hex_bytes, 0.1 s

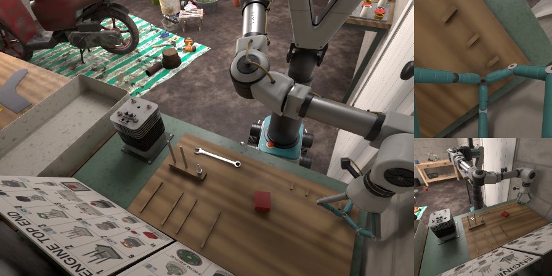R 328 661 220, 0 100 0, 98 0 -19, 10, tips 0 -11 167, 10 6 167, -9 5 167. Base. Camera 662, -6 78 62, 100 7 0

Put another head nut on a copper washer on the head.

81A7BB7E57FE8047E3FFF800800800800800800800800800800800800
